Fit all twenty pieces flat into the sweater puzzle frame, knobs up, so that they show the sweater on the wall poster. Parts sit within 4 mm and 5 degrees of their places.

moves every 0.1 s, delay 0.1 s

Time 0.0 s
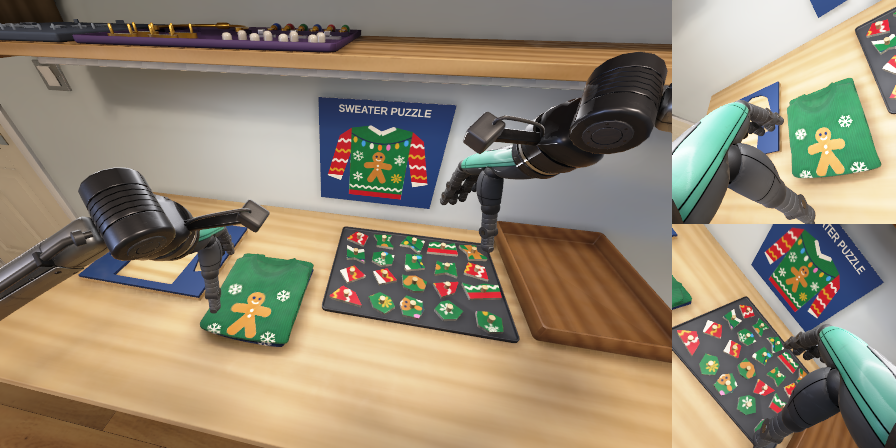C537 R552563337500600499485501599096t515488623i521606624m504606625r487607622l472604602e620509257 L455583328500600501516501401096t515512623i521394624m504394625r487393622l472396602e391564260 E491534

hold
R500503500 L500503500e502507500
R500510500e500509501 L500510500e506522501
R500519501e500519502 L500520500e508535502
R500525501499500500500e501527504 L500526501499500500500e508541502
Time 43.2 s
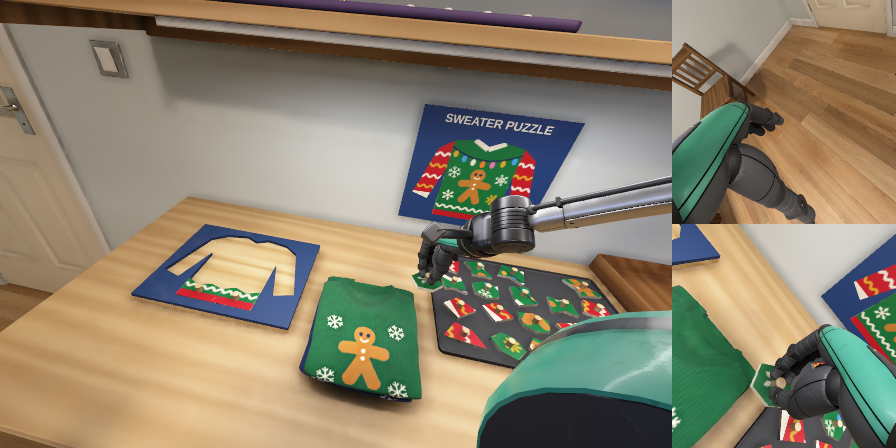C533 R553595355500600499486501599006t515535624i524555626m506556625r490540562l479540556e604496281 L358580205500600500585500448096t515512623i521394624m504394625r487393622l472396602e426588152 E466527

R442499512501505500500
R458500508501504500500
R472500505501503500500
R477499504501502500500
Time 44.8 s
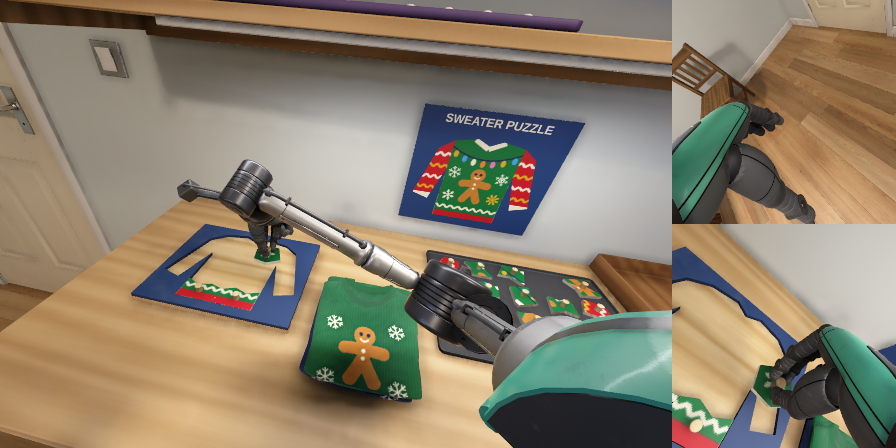C533 R472594367501600500511500599006t514535624i524555626m506557625r490541561l479540555e543573319 L358580205499600500585500448096t515512623i521394624m504394625r487393622l472396602e426588151 E466527

R437510499501506501500
R448516499501504501500
R461520499501503501500
R477522500
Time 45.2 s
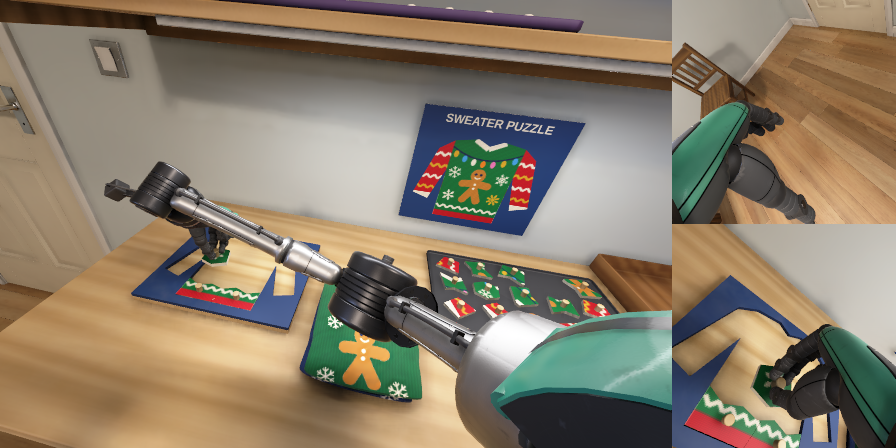C533 R442598367501600500520500598006t515535624i524555626m506557625r490541561l479540555e516567314 L358580205500600500585500448096t515512623i521394624m504394625r487393622l472396602e427588152 E466527

R490520501501501501500
R498514501
R500506501
hold
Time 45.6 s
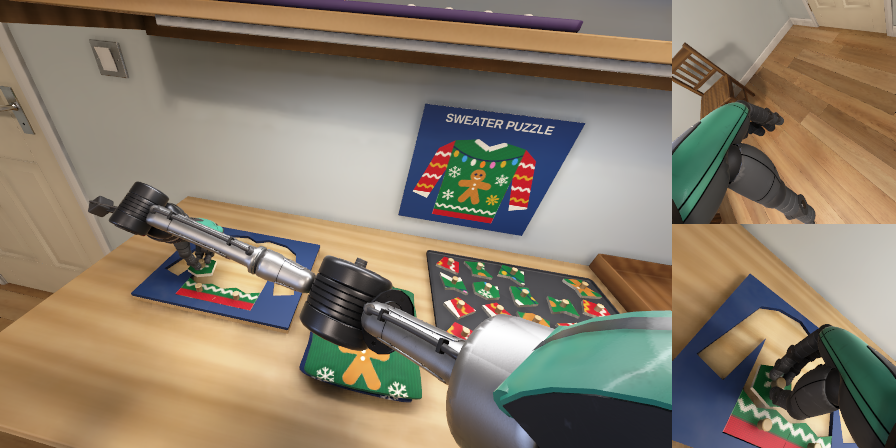C533 R436606367501600500522499597006t515535624i524555626m506557625r490541561l479540555e509566310 L358580205500600500585500448096t515512623i521394624m504394625r487393622l472396602e426588151 E466527

hold
R501504501499504503500
R502508502499507504500
R502508502t502505499i499498499
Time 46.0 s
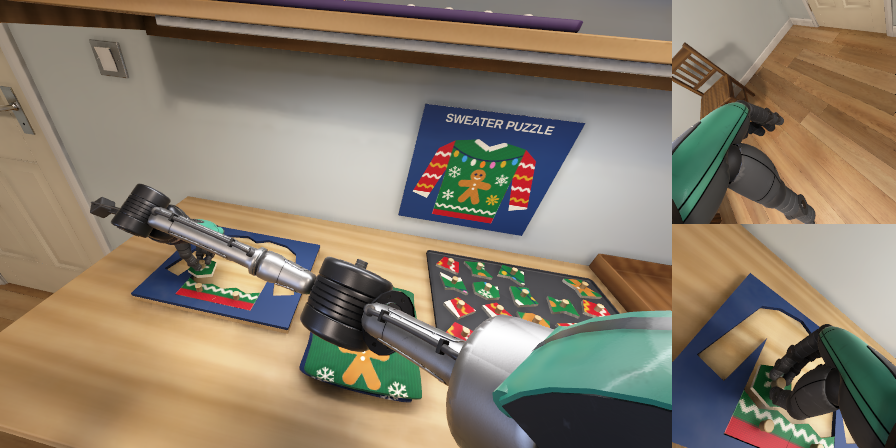C533 R436607367499600500524500597006t515535624i524555626m506557625r490541561l479540555e509567310 L358580205500600500585500448096t515512623i521394624m504394625r487393622l472396602e426588152 E466527

R501506501500501501500
R500506500
R500505500
R500504500
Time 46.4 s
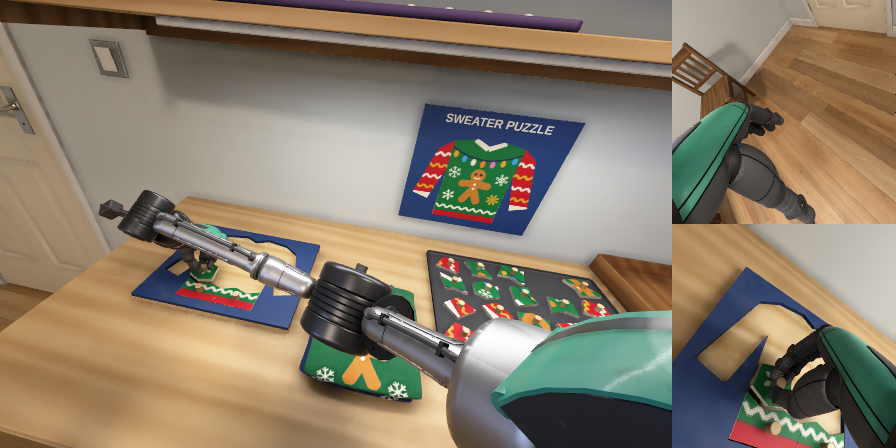C533 R436610367497600500528501596006t516535624i524555626m506557625r490541561l479540555e509568310 L358580205500600500585500448096t515512623i521394624m504394625r487393622l472396602e426588152 E466527

R500504500
R500504499
R500504499t500504499
R499503499
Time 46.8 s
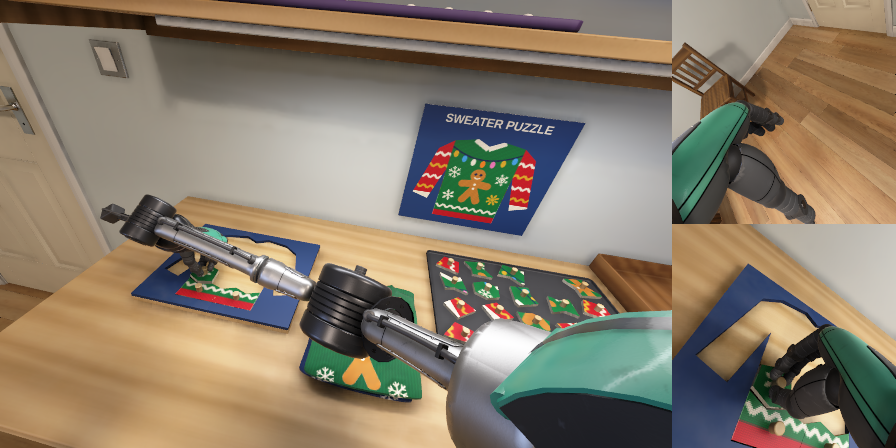C533 R436612367497600500528501596006t516535624i524555626m506557625r490541561l479540555e509568309 L358580205500600500585500448096t515512623i521394624m504394625r487393622l472396602e426588152 E466527

R499502499
R499501499
hold
hold
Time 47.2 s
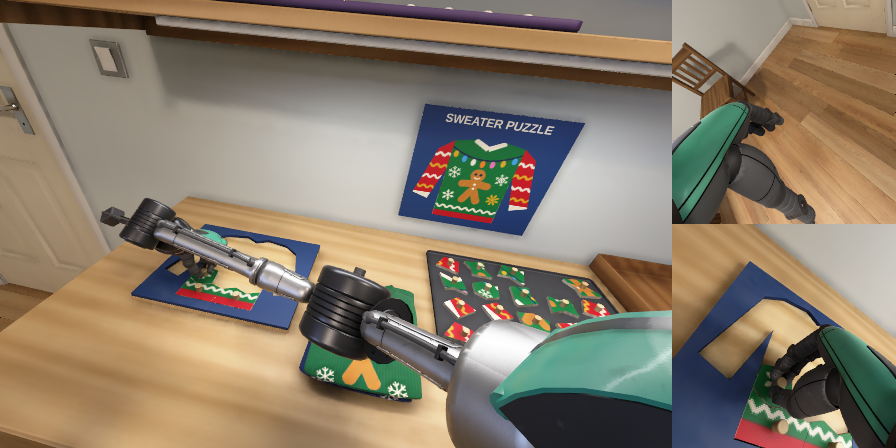C533 R436613367497600500528501596006t516535624i523555626m506556625r490541561l479540555e509569309 L358580205500600500585500448096t515512623i521394624m504394625r487393622l472396602e426588152 E466527

R500500499500499500500
R500500499500497500500t500503499i500498499
Rt500501500i500499500m500499500
Rt500499500i500501500m500501500
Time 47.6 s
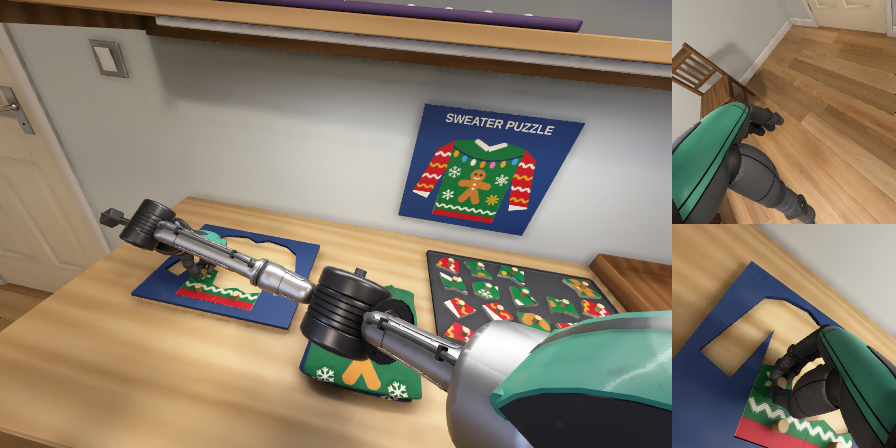C533 R436613367497600500526501596006t516535624i524555626m506556625r490541561l479540555e509569309 L358580205500600500585500448096t515512623i521394624m504394625r487393622l472396602e426588152 E466527

Rt500499500i500502500m500502500
Rt500498500i500502500m500502500
Rt500497500i500503500m500503500
Rt500494500i500507500m500506500r500500501l500500501
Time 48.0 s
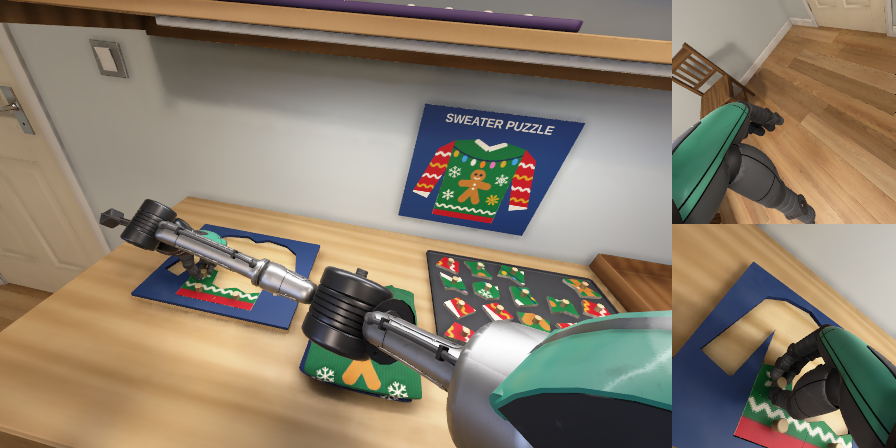C533 R436613367497600500526501597009t515534625i524557626m506558625r490541561l479540555e510569309 L358580205500600500585500448096t515512623i521394624m504394625r487393622l472396602e426588152 E466527

Ri500509500m500507500r500500502l500500502
Rt500497500i500507500m500505500
Ri500503500r500500502l500500502
Rr500500502
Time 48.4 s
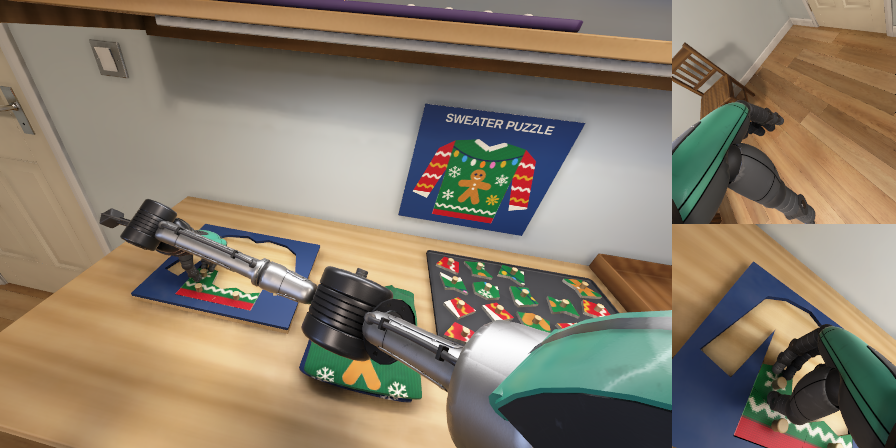C533 R436613367497600500526501597022t515528625i524565626m506565625r490541563l478540557e510569309 L358580205500600500585500448096t515512623i521394624m504394625r487393622l472396602e426588152 E466527

Rl500500502
R500498500r500500502
R501488500r500499501e502494505
R503477500r500499501l501499501
R514469500500499500500
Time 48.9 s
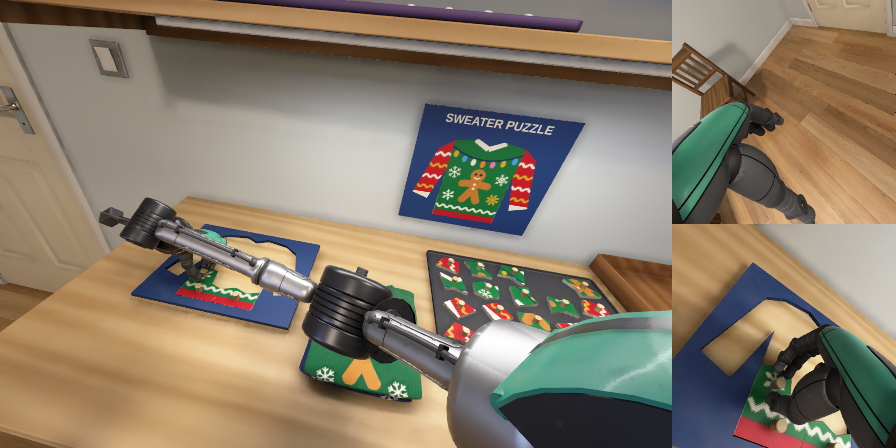C533 R436611367497600500526501597022t515528625i524565626m506565625r490541566l478540559e510568310 L358580205500600500585500448096t515512623i521394624m504394625r487393622l472396602e426588152 E466527

R528467500500497500500
R546471501500496500500
R559479501500494499500
R565487500499494499500
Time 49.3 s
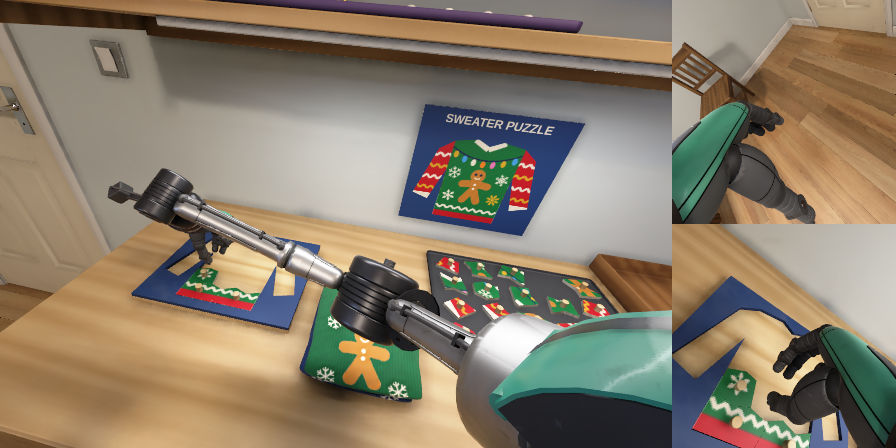C533 R447598367496600500522500598022t515528625i524565626m506565625r490540566l479539560e522570316 L358580205500600500585500448096t515512623i521394624m504394625r487393622l472396602e427588152 E466527

R567493498499494499500e567509507
R567497497500493499500
R567499495500493499500
R567500494499493499500
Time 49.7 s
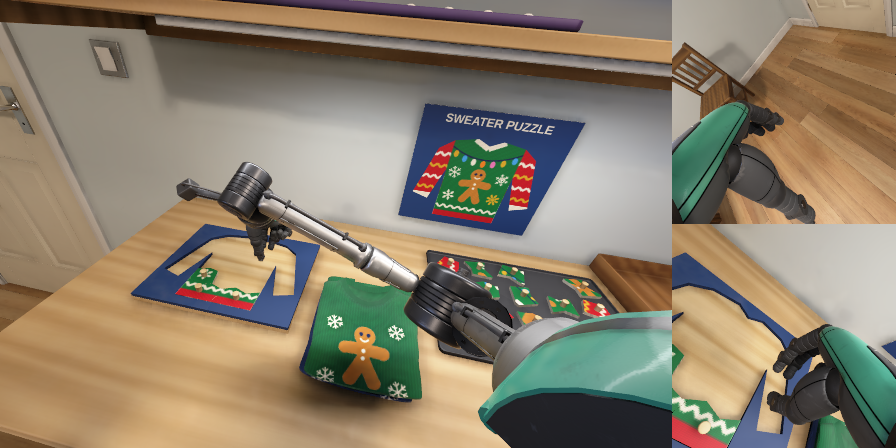C533 R474594366497600501513500599022t515528625i524565626m506565625r490540566l479539560e550574318 L358580205500600500585500448096t515512623i521394624m504394625r487393622l472396602e426588152 E466527

R568501493499494499500
R568501492499494499500e576475479
R564500491500494499500e575460476
R548499492500495499500
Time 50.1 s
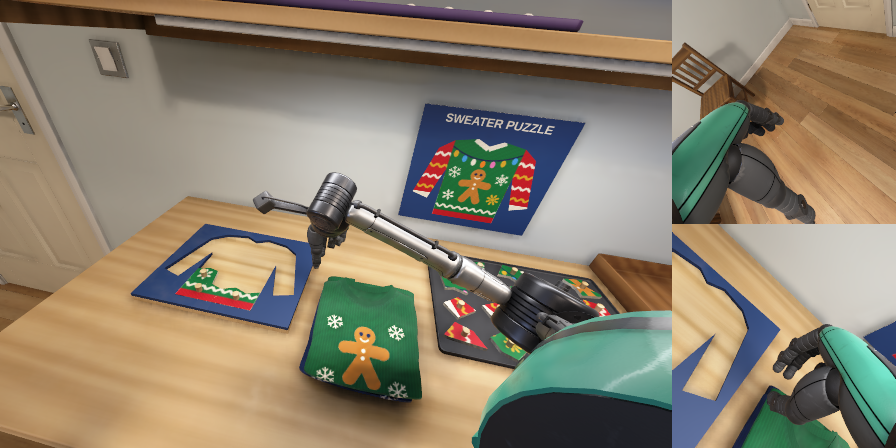C533 R503595362498600500503500600022t515528625i524565626m506565625r490540566l479539560e581570311 L358580205500600500585500448096t515512623i521394624m504394625r487393622l472396602e426588151 E466527

R531500493499496499500
R523500496499498500500
R521499497500498500500
R520499496500497500500e515417492
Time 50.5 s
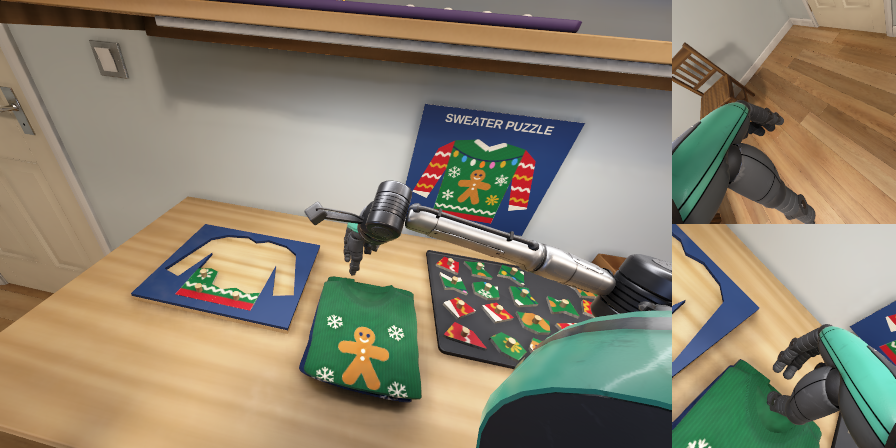C533 R519595359498600500497500600022t515528625i524565626m506565625r490540566l479539560e601552304 L358580205500600500585500448096t515512623i521394624m504394625r487393622l472396602e426588152 E466527

R521499494500497500500e505409489
R532499492500497500500
R543500490500496499500
R552499488500495499500
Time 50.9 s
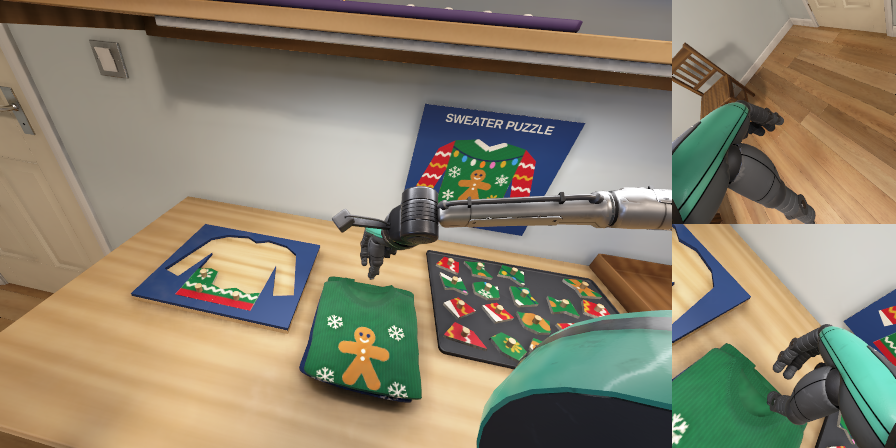C533 R529595357499600500492499600022t515528625i524565626m506565625r490540566l479539560e604516298 L358580205500600500585500448096t515512623i521394624m504394625r487393622l472396602e426588152 E466527

R558499484499494500500
R562500482499494500500
R563500480500494500500
R563501479500493499500
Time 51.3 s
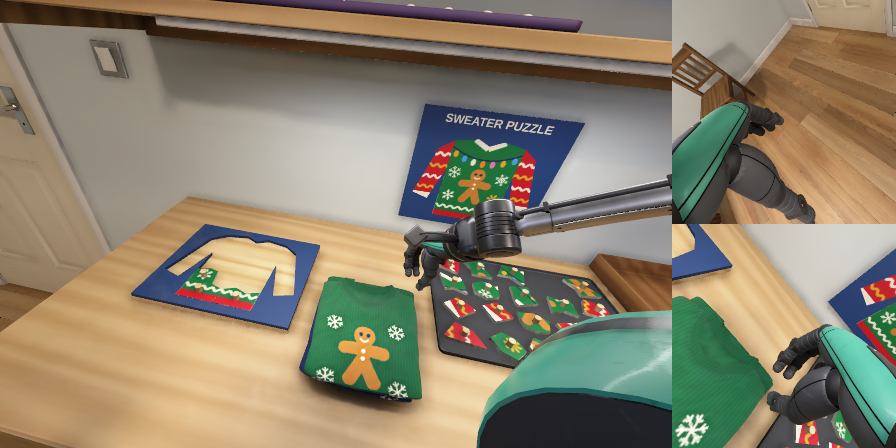C533 R553595350499600500485500599022t515528625i524565626m506565625r490540566l479539560e603494278 L358580205500600500585500448096t515512623i521394624m504394625r487393622l472396602e426588152 E466527

R562503478500493499500
R560506477499494499500
R557510477499494499500
R551514479499494499500
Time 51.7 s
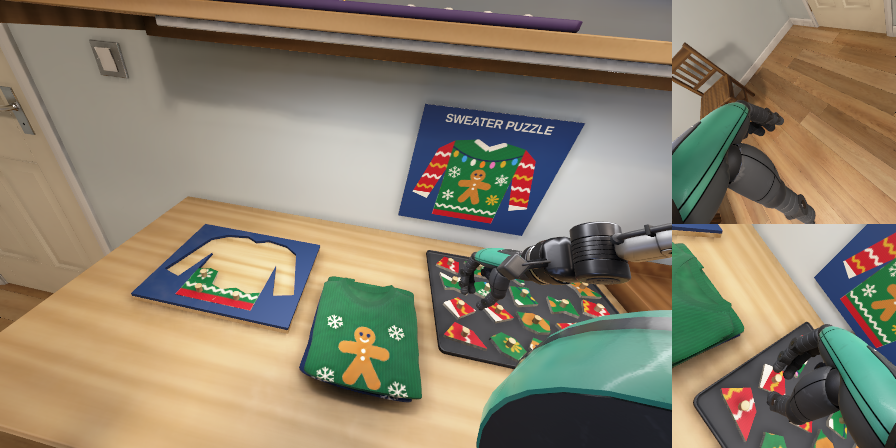C533 R579595341499600501475499597022t515528625i524565626m506565625r490540566l479539560e600485264 L358580205500600500585500448096t515512623i521394624m504394625r487393622l472396602e426588152 E466527

R539519483500495500500
R527521488
R514520494499499500500
R505515498
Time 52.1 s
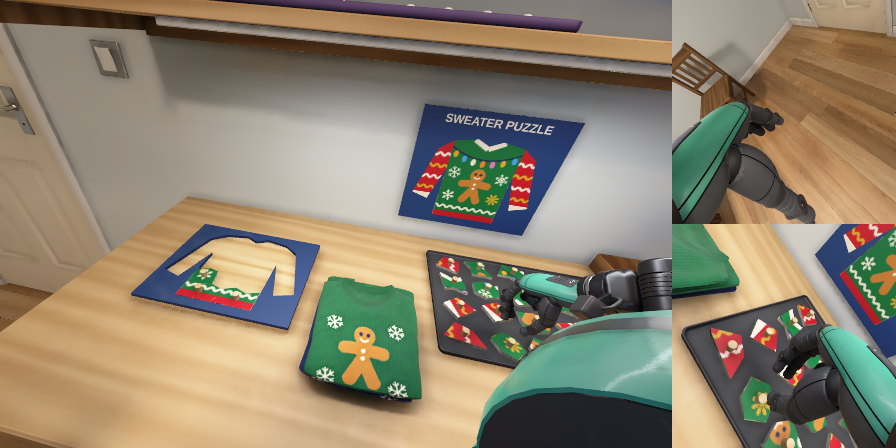C533 R597603333499600501469499595022t515528625i524565626m506565625r490540566l479539560e603488261 L358580205500600500585500448096t515512623i521394624m504394625r487393622l472396602e426588152 E466527

R501508500
R500502500500500499500
hold
hold
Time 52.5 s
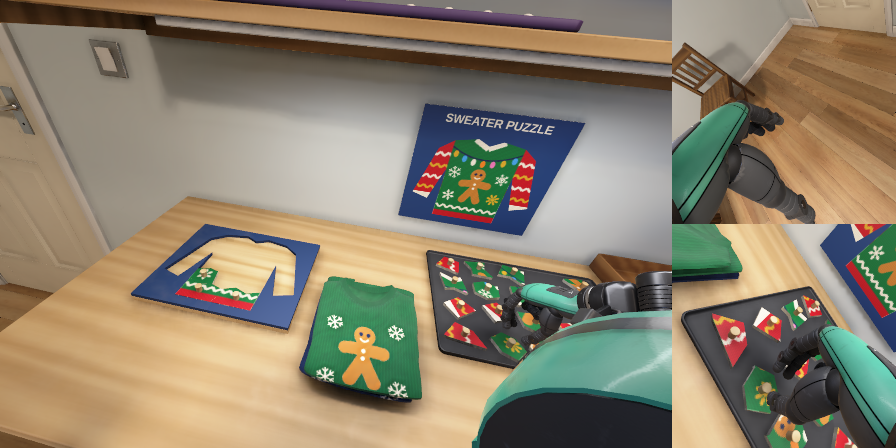C533 R598607332500600500468500595022t515528625i524565626m506565625r490540566l479539560e606491262 L358580205500600500585500448096t515512623i521394624m504394625r487393622l472396602e426588151 E466527

R499502499
R499506497
R499508497
R500509498
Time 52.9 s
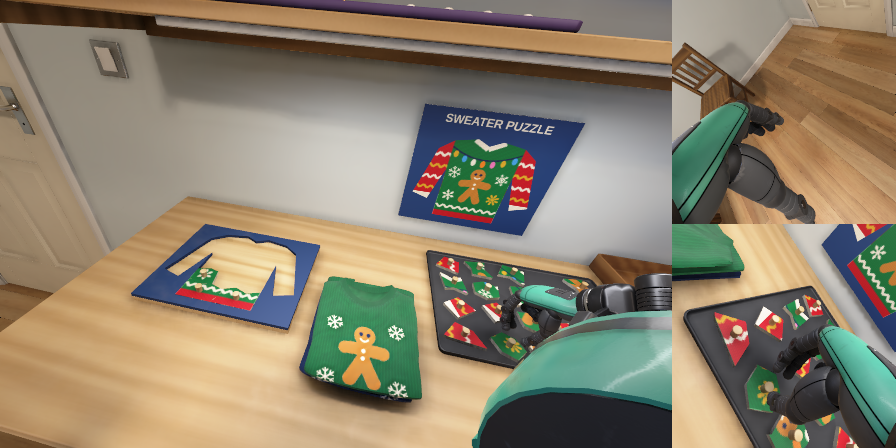C533 R598608332500600500468500595022t515528625i524565626m506565625r490540566l479539560e606493261 L358580205500600500585500448096t515512623i521394624m504394625r487393622l472396602e426588152 E466527

R500510499
R500510500t500503500i500497500m500497500
R500508500t500505499i500497499m500498499r500500499l500500499
R500506500t500503500i500497500m500498500r499500500l500500499
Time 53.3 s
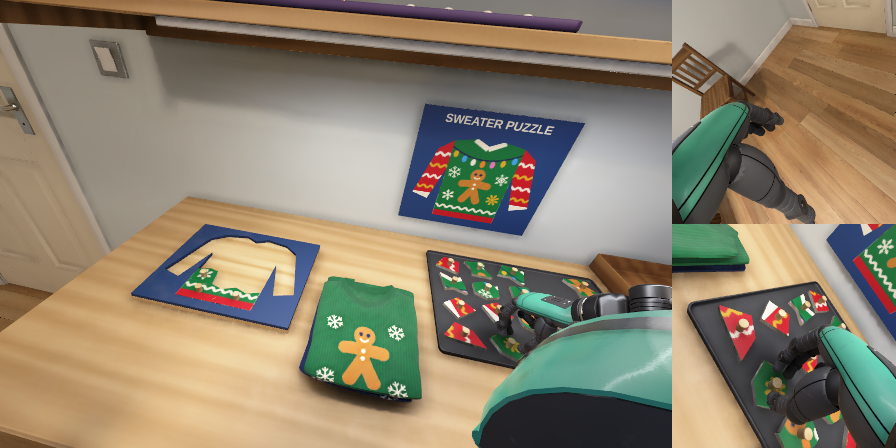C533 R598612331500600500468500595021t515529625i524565626m506565625r490540566l479539560e609497260 L358580205500600500585500448096t515512623i521394624m504394625r487393622l472396602e426588152 E466527

Rt500505500i500494500m500495500l499500500
Ri500495500l500500501
Rt500504500i500494500m500495500
Rt500505500i500494500m500495500r501500500l501500500
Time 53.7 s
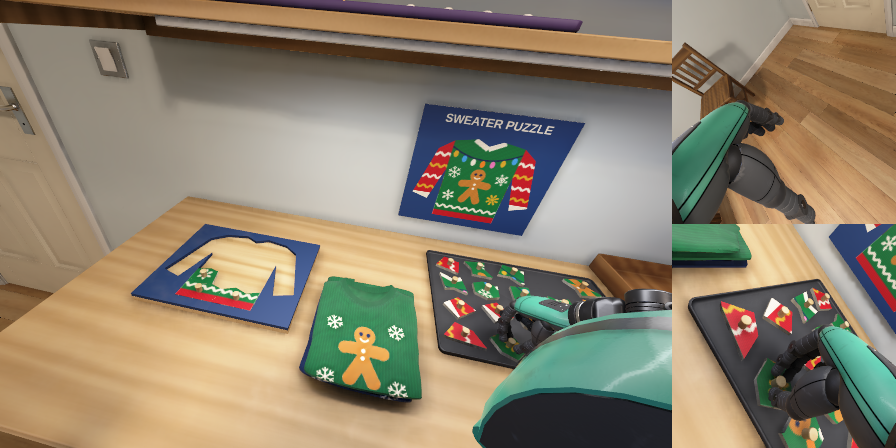C533 R598614331500600500468500595011t515534625i524559626m506560625r490540566l478539560e610498260 L358580205500600500585500448096t515512623i521394624m504394625r487393622l472396602e426588152 E466527

Rt499500500i500494500m500495500
Rt500502499i500498499m500499499
Rt500505498i499498498m500499498r500501498l500500498
R500498500i499500499m500500499
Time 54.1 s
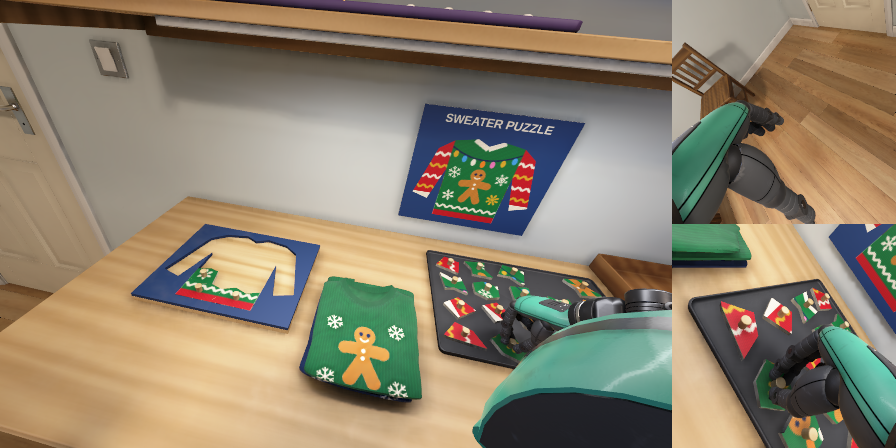C533 R598614331500600500468500595007t515534625i524554626m506556626r490540566l479539560e610498260 L358580205500600500585500448096t515512623i521394624m504394625r487393622l472396602e426588152 E466527

R500488500t501506499i499498500m500498500r500500497l500500498
R498477501m500497500r500500497l500501498
R488467502500498500500i500496499
R477465505500496500500
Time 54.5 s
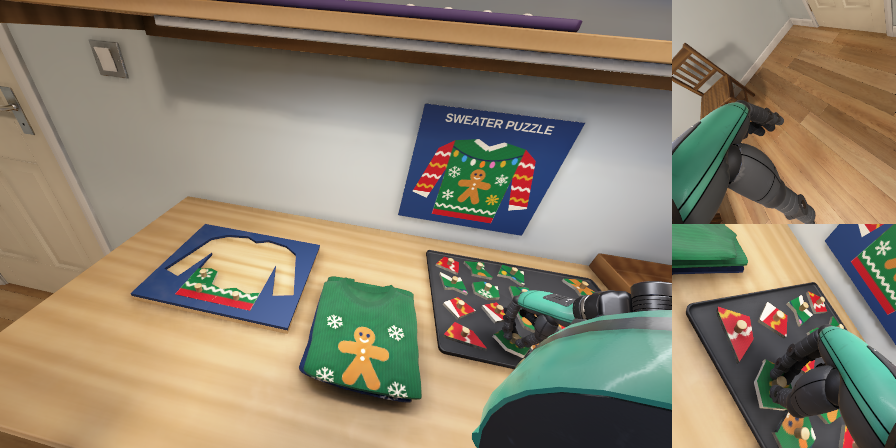C533 R598609331500600500468500595005t515536625i524556626m506557626r490540563l479539557e607493260 L358580205500600500585501448096t515512623i521394624m504394625r487393622l472396602e426588152 E466527

R470474506500495500500e484482498
R468484507500495501500e497497494
R468489508500495501500e501501497
R464490508500494500500e498498506
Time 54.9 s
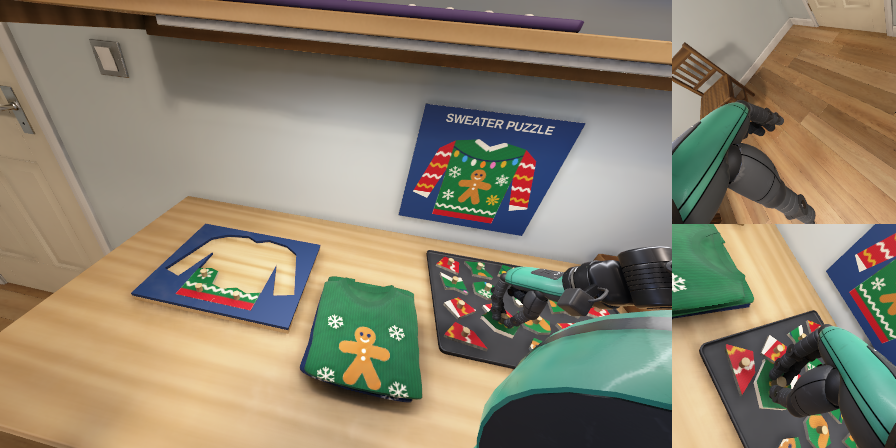C533 R586598334500600500462500592005t515536625i524554626m506557626r490541562l478540556e601485260 L358580205500600500585500448096t515512623i521394624m504394625r487393622l472396602e427588152 E466527

R451492511500491500500e493495518
R440494513500490501500e488494529
R435497514500490501500
R436498514500490501500
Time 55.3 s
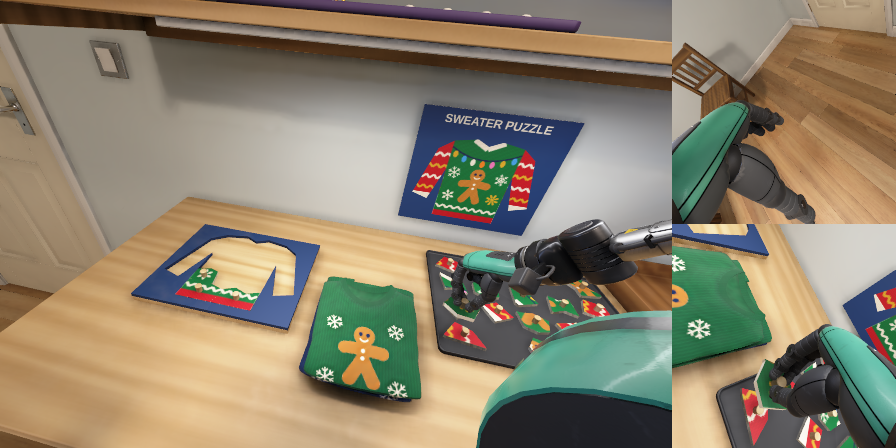C533 R566595339500600500451501587005t515536625i524554626m506557626r490541562l478540556e597483267 L358580205500600500585500448096t515512623i521394624m504394625r487393622l472396602e426588152 E466527

R436499514500489501500
R437499514501489501500
R437499514501489501500
R437499515501490501500
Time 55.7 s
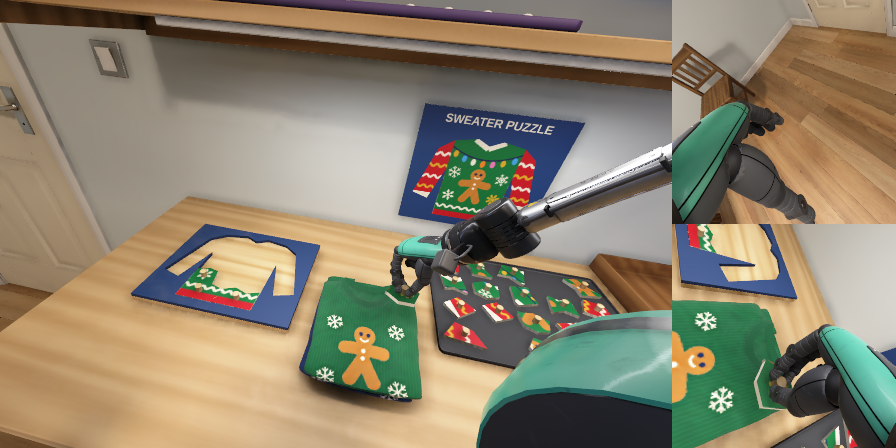C533 R539594345501600499437501578005t515536625i525554626m506557626r490541562l478540556e588482285 L358580205499600500585501448096t515512623i521394624m504394625r487393622l472396602e426588152 E466527

R436499516501490501500
R444499514500491501500
R465499508500494501500
R483498504
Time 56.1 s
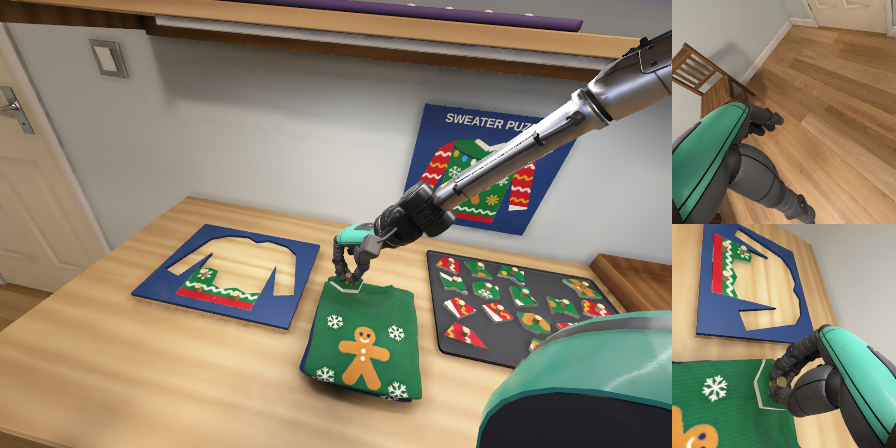C533 R513595351501600499426501568005t515536625i525554626m506557626r490541562l478540556e571482299 L358580205500600500585500448096t515512623i521394624m504394625r487393622l472396602e426588151 E466527

R490498503501499502500
R491499503501498501500
R490500503
R489500503500498500500
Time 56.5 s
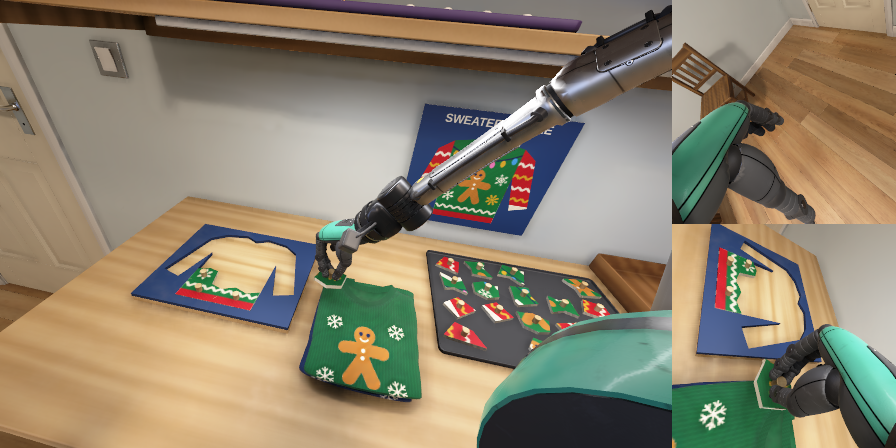C533 R507594352500600499424500565005t515536625i525554626m506557626r490541562l478540556e568483302 L358580205500600500585501448096t515512623i521394624m504394625r487393622l472396602e426588152 E466527

R490500502500498501500
R490499503
R490499503500499500500e495502504
R490500502500498500500e496503505
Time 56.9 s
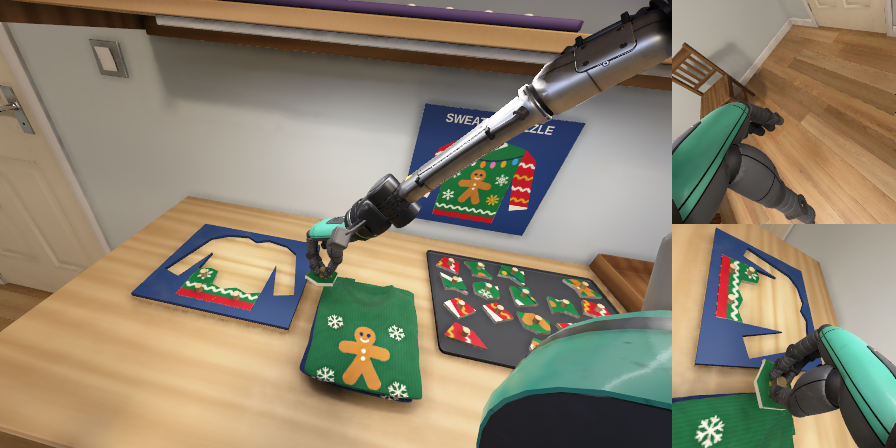C533 R502594353499600500423500563005t515536625i525554626m506557626r490541562l478540556e565483304 L358580205500600500585500448096t515512623i521394624m504394625r487393622l472396602e426588152 E466527

R489499502500498500500e497504505
R486500504500498500500e498507507
R477500505500496500500e504517514
R468502507500494500500e508527522
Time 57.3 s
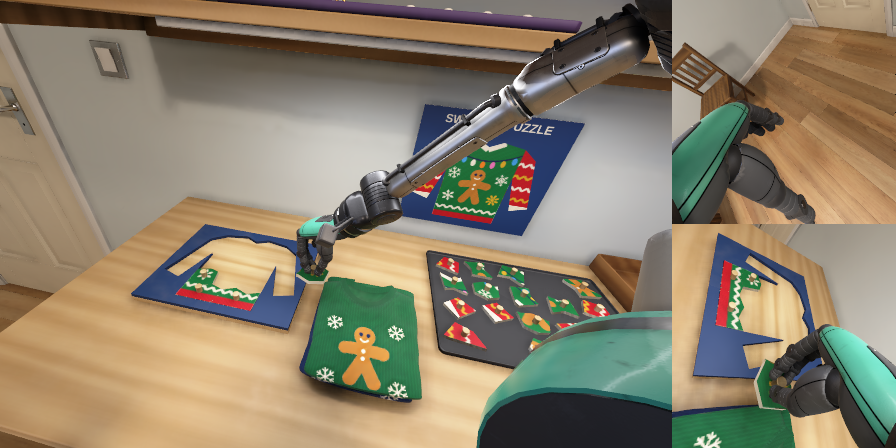C533 R497595355499600500421500561005t515536625i525554626m506557626r490541562l478540556e563485306 L358580205500600500585500448096t515512623i521394624m504394625r487393622l472396602e426588152 E466527

R465501509500493500500e505531524
R459504511501493500500e496535526
R452508512501492500500e485541528
R454513512501493501500e481539524
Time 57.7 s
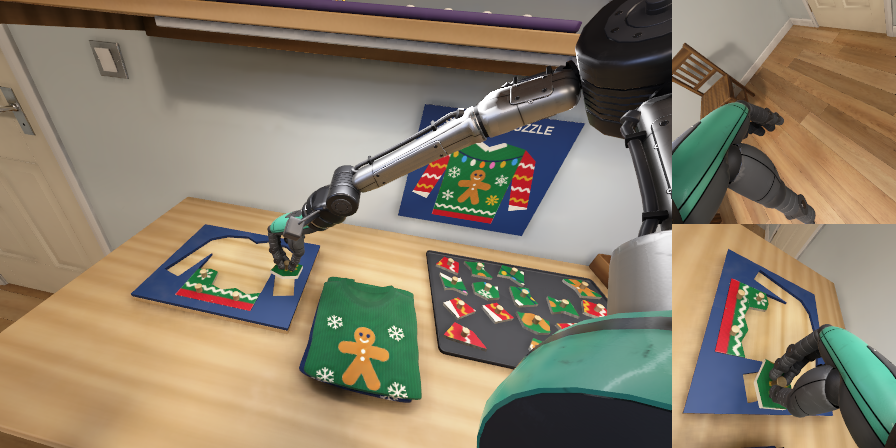C533 R481596358500600499415501553005t515536625i524554626m506557626r490541562l478540556e564498317 L358580205500600500585500448096t515512623i521394624m504394625r487393622l472396602e426588152 E466527

R463518510500494501500e479533518
R477519506500496501500e480521511
R489517503501498501500e486512506
R497511501
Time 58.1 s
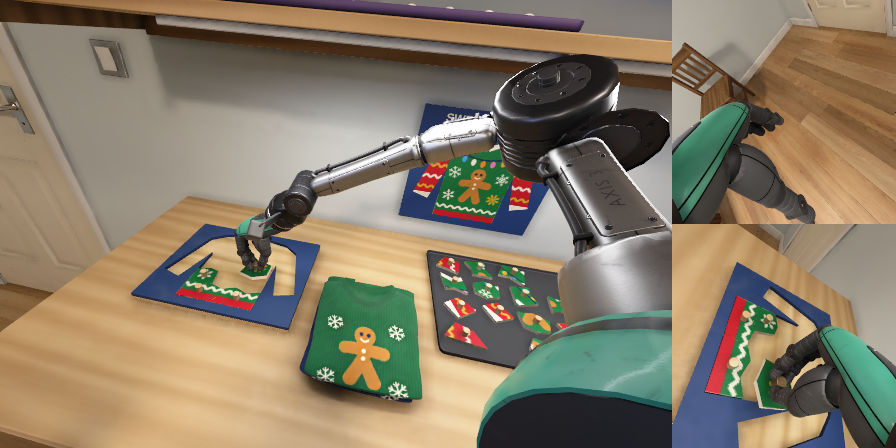C533 R466603361501600498411501545005t515536625i524554626m506557626r490541562l478540556e556512324 L358580205500600500585500448096t515512623i521394624m504394625r487393622l472396602e427588151 E466527

hold
R500501500
hold
hold
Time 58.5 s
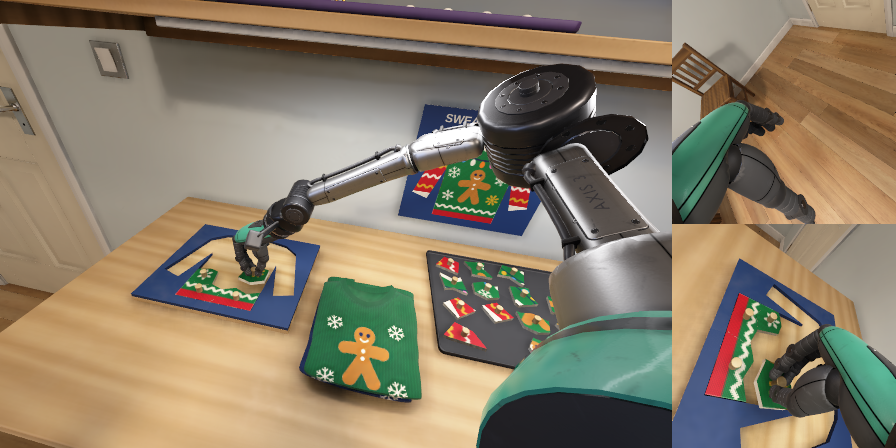C533 R465606362500600499411500545005t515536625i524554626m506557626r490541562l478540556e554513325 L358580205500600500585500448096t515512623i521394624m504394625r487393622l472396602e426588152 E466527

R498501499501502500500
R496501497502504501500t501505498i499498499m500497498l500500499e490492498
R496504496503505501500e491493498
R497507496502504501500e494499500
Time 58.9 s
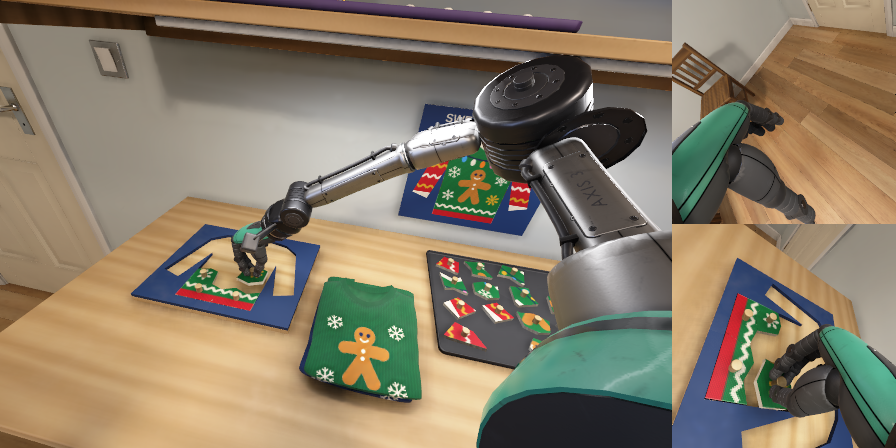C533 R464607362499600501412499547004t516536625i524554626m506557626r490541562l478540556e552511325 L358580205500600500585500448096t515512623i521394624m504394625r487393622l472396602e426588152 E466527

R498508498501502501500e498505502
R499508499e502509503
R500506500e505510503
R500504501e504510503
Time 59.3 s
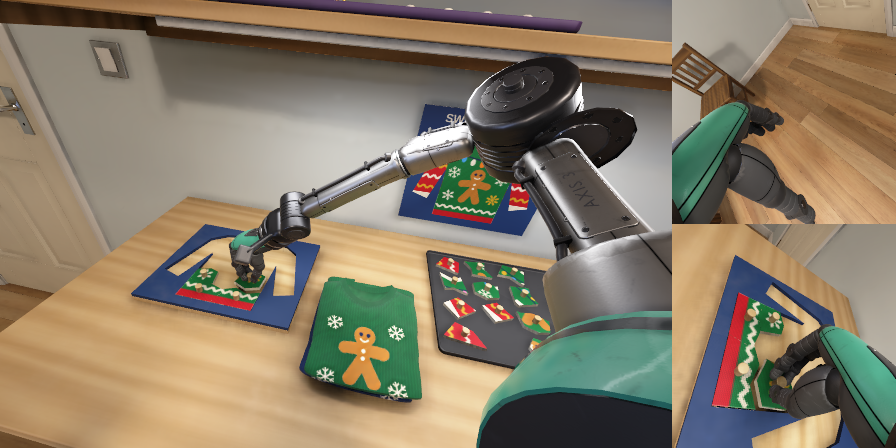C533 R463610361498600503414497550005t516536624i524555625m507556625r490540562l478540555e551513325 L358580205500600500585500448096t515512623i521394624m504394625r487393622l472396602e426588152 E466527

R500504501
R500504500
R500504500
R500504500
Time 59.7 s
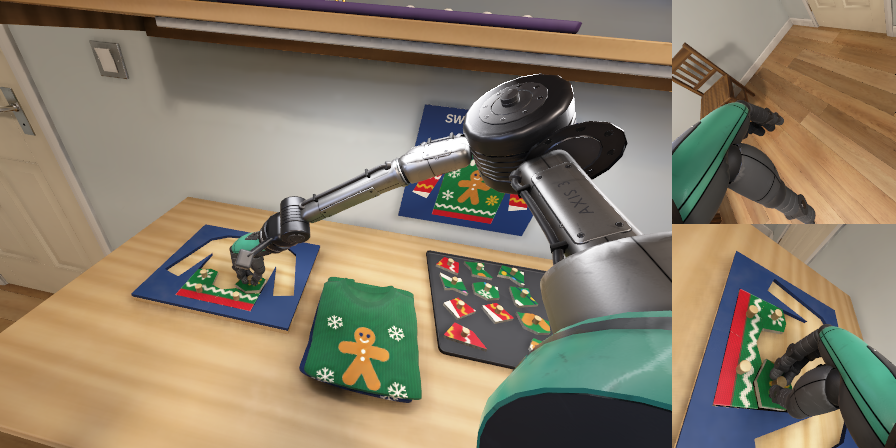C533 R463612361498600503414497550005t516536624i524555625m507556625r490540562l478540555e551516326 L358580205500600500585500448096t515512623i521394624m504394625r487393622l472396602e426588152 E466527

R501503499
R501502498
R501501498
hold
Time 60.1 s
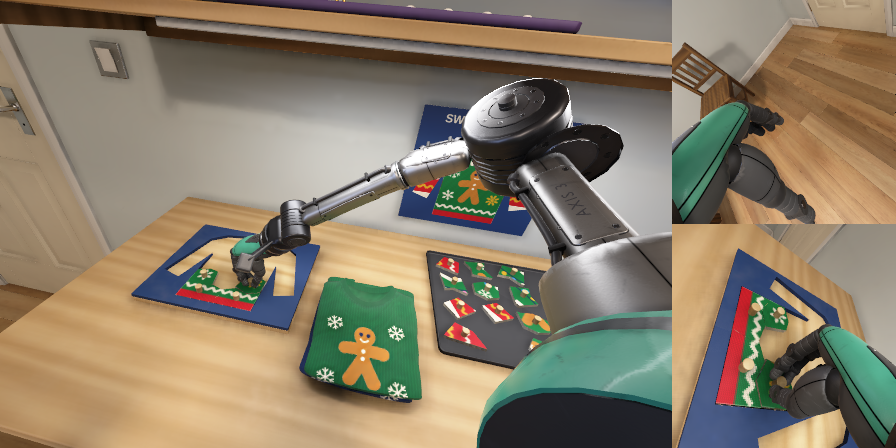C533 R463613361498600503414497550005t516536624i524555625m507556625r490540562l478540555e552517327 L358580205500600500585500448096t515512623i521394624m504394625r487393622l472396602e426588152 E466527

hold
R501500500500499500500
R501500500500497500500t500504500i499499500m500498500
Rt500501500i500499500m500499500
